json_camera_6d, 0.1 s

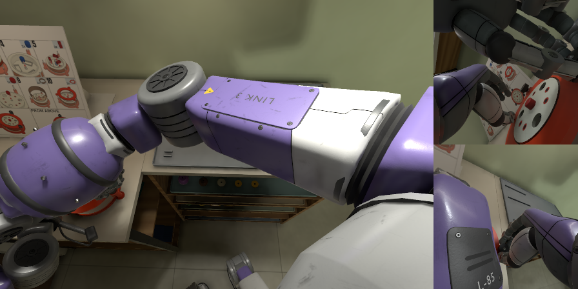R -256 104 483, 1 50 87, 50 -76 43, 15, tips 15 31 124, 24 61 125, 6 61 125, -10 43 56. L -382 59 497, -47 -16 87, -1 99 17, 30, tips 14 -24 124, 24 -70 126, 6 -69 126, -10 -40 66. Base. Head -29 60. Camera 534, 0 -51 -86
{"right": {"position": [-0.256, 0.104, 0.483], "rotation": [-0.868, -0.427, 0.254, 0.497, -0.756, 0.426], "gripper": 0.015, "thumb": [0.015, 0.031, 0.124], "index": [0.024, 0.061, 0.125], "middle": [0.006, 0.061, 0.125], "ring": [-0.010, 0.043, 0.056]}, "left": {"position": [-0.382, 0.059, 0.497], "rotation": [0.885, -0.070, 0.461, -0.012, 0.985, 0.172], "gripper": 0.030, "thumb": [0.014, -0.024, 0.124], "index": [0.024, -0.070, 0.126], "middle": [0.006, -0.069, 0.126], "ring": [-0.010, -0.040, 0.066]}, "base": [0.000, 0.000, 0.000], "head": [-0.510, 1.041]}

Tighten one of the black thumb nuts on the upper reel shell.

{"right": {"position": [-0.257, 0.104, 0.483], "rotation": [-0.836, -0.472, 0.281, 0.549, -0.728, 0.410], "gripper": 0.000, "thumb": [0.015, 0.033, 0.124], "index": [0.024, 0.060, 0.125], "middle": [0.006, 0.060, 0.125], "ring": [-0.010, 0.043, 0.055]}, "left": {"position": [-0.382, 0.063, 0.501], "rotation": [0.887, -0.069, 0.457, -0.008, 0.986, 0.166], "gripper": 0.046, "thumb": [0.019, -0.009, 0.125], "index": [0.024, -0.070, 0.126], "middle": [0.006, -0.070, 0.126], "ring": [-0.010, -0.040, 0.066]}, "base": [0.000, 0.000, 0.000], "head": [-0.511, 1.040]}
